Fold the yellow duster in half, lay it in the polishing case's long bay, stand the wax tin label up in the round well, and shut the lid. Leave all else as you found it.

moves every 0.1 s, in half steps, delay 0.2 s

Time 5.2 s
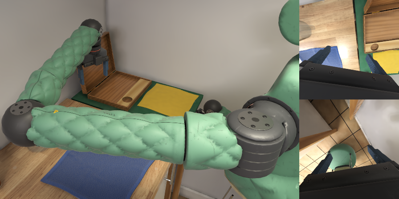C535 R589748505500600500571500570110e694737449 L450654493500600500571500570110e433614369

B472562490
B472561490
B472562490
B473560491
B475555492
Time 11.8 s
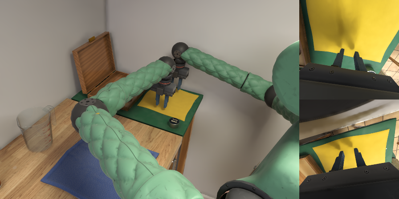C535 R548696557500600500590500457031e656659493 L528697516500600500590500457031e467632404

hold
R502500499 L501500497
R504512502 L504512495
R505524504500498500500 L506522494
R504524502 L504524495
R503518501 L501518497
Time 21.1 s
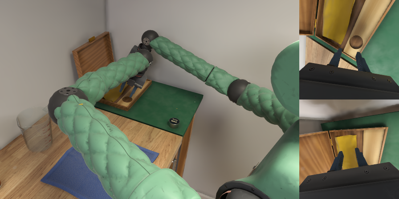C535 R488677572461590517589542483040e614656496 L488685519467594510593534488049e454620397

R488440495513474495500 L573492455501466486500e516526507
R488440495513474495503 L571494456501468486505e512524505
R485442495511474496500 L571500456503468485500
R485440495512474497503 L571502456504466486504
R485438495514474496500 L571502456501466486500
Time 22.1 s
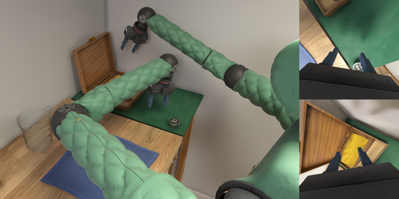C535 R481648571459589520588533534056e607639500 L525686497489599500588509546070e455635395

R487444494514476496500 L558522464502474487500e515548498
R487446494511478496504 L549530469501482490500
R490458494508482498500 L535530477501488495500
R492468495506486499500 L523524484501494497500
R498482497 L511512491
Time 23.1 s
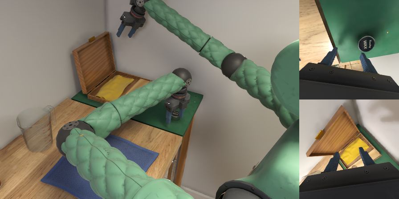C535 R477632571457588520576524560060e603630501 L543695487500600500575500566071e458646394

hold
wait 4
R502512496498508497497 L480490509500510500497
R506530499494518494500 L456482524500520500492
R509548499489526493500 L432476535500530500500
R510556501488530491491 L422472541500536500494
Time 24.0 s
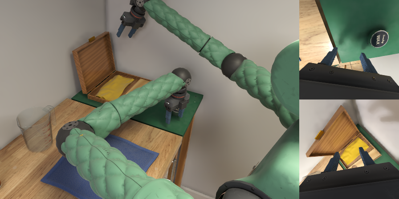C535 R477634571459589520579523556059e603631501 L540694489500600500577500563071e456644393

R512562500487532489500 L417470544500538500500e490464503
R512560500487532489496 L417470544500536500495
R514558501487532489500 L419470543502536499500
R514560501488532491496 L419470543502538499494
R513562499487532489500e462510487 L417474544501538502500
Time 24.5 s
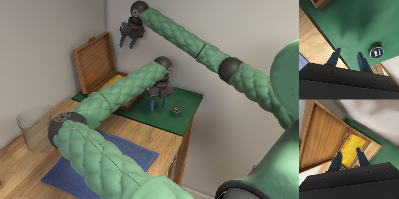C535 R480650572472594519593521530044e600635499 L519688501500600500593500536052e452636393

R511560498487532489495e455506487 L421482544501536502494
R512560500487534489500e451508485 L416486547501538502500
R513562499485534490496e450512483 L414494546500540500494
R513560499486534492500 L415502545500538500500
R512560497487532489496 L418508546501538502494
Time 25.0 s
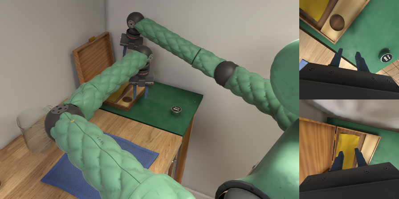C535 R483667573486598513599514498031e595639497 L497683513500600500600500502034e452629394

R511562496487532489500 L418512546503538501500e542496531
R510562497488530491500 L420518542503536501500e548494539
R508560498490526492500 L432526535501530502500
R505558497494518494500 L448534526501522502500
R505548497495512496500 L467534515501512502500
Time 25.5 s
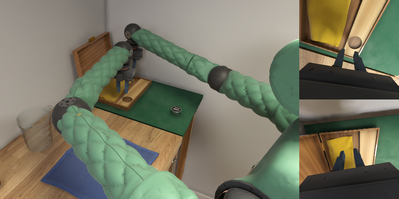C535 R486685573497600503595504469027e588643494 L476687526500600500595500469028e459627400

R502536496496508498500 L481530507501506502497
R499514494 L494514501
R501502495500502500500
hold
L502496496
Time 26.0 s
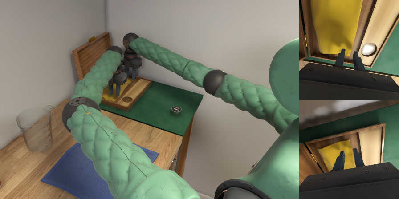C535 R487695573500600500592500461027e586646492 L469695530500600500592500461025e462629402

R501496497
hold
hold
hold
hold
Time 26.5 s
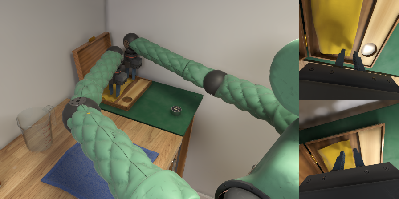C535 R487695574500600500592500461027e586646492 L469695530499600500592501461025e462629402

hold
R500498496 L500498496
R500510496 L500510496502502499500
R501522497 L500524496
R501524497 L499526494
R501518497 L501520495
R500508496 L501510495
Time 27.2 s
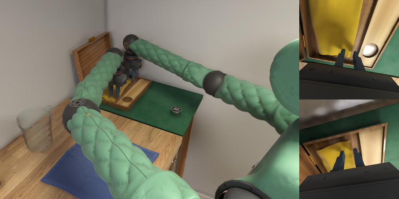C535 R487698574500600500592500461027e585648491 L469698530500600501592500460025e462632401

R501504495 L502504496
R501502495 L500500496
L500502496
R500502496 L500502496
R500502496500500500492 L501504497499500498494
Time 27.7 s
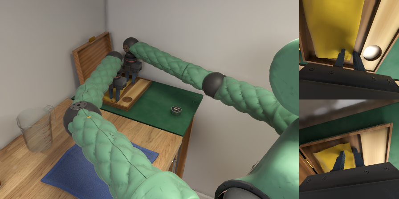C535 R487701574500600500592500461027e585648491 L469701529500600501592501460025e463633401

R498502497
R498502497500500500486 L499502498499500498486
R498504497 L496502498
R497504495499500498494 L496502498502500499494
R495502496 L496502498
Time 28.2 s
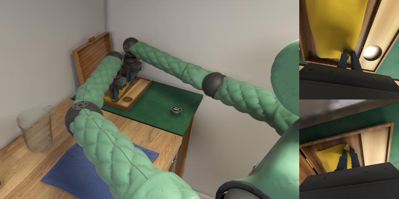C535 R486701574499600500592501461012e584648491 L469701530500600500592500460012e464633402

L496502498500500500504
hold
hold
L498502497500498500497
hold
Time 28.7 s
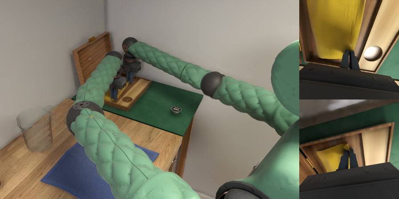C535 R486701574500600500592500461006e583647490 L469701530500600500592500460005e464633403

hold
L500502496502500499505
hold
hold
hold
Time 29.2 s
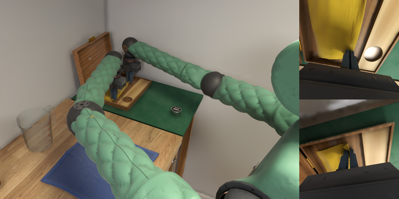C535 R486701574500600500592500461006e583647490 L469701530500600501592500460002e464633402

hold
L500502496500500500495
hold
hold
hold
hold
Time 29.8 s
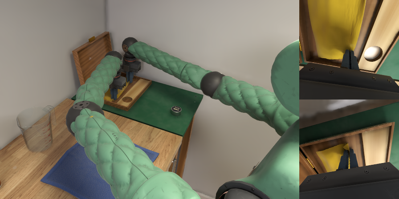C535 R486701574500600500592500461006e583647490 L469701530500600501592500460002e464633402

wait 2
R500500496 L500498496
R500492496 L500492496
R503474494501500502490 L503474494
R511452491 L508450490
R518428487 L515428486
R523412484 L521416485
R531406482 L529410483e510466513
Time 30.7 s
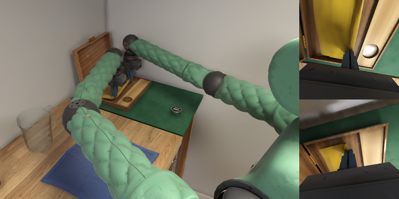C535 R487693573500600501592500461002e588647493 L470693530500600501592500461002e461630401

R540410481 L534410482e511462514
R548416479 L543414479e509468511
R556424474 L550422475e509476511
R562442471 L559442470e508484509
R563456470e547502509 L561452469
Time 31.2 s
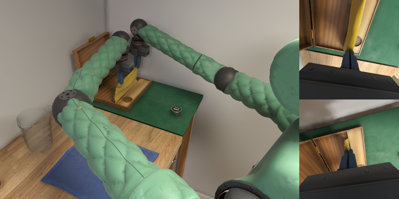C535 R498671568499600501592501461002e601644497 L480671525500600501592501460002e456620399

R554472473e535500507 L554470473
R541480478e527490507 L541480478
R520492486e508488505 L521492488
R506496494e487494501 L506496494
Re476500498
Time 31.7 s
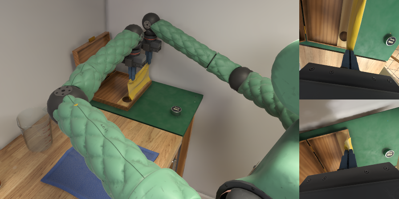C535 R510664563500600501592501461002e616644500 L492664520500600501592500461002e454617397

hold
hold
hold
hold
L500496496
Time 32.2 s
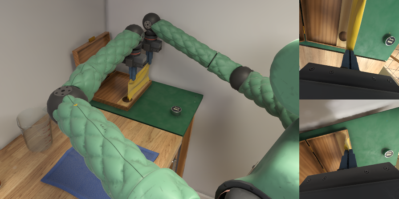C535 R511664563500600500592500461002e616644500 L492664520500600501592500460002e454617398

hold
hold
hold
hold
hold
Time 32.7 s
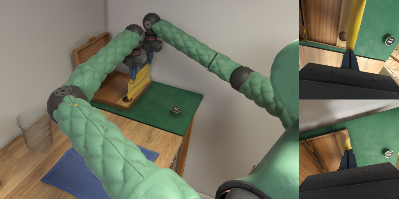C535 R510664563500600500592500461002e616644500 L492664520500600501592500460002e454617397

hold
hold
hold
hold
hold
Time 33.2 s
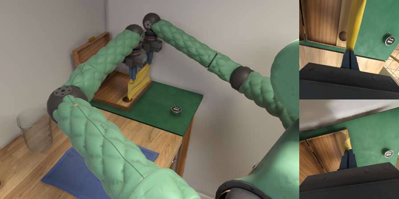C535 R511664563500600500592500461002e616644500 L492664520500600501592500460002e454617397

hold
hold
hold
R497498499 L496500498
R480512505502500503500 L480512505502500503500
R457526514504500507500 L458526515502500508500
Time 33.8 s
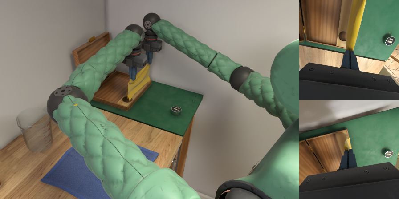C535 R510664563500600500592500461002e616644500 L492664520500600501592500460002e454617397

R434530525506500510500 L434530525504500511500
R417526533507500517500 L419528532507500517500
R411532534509500520500 L410532532509500520500
R411542534510502522500e418500479 L411542534510500522500
R414552532511500523500 L413554533511500523500
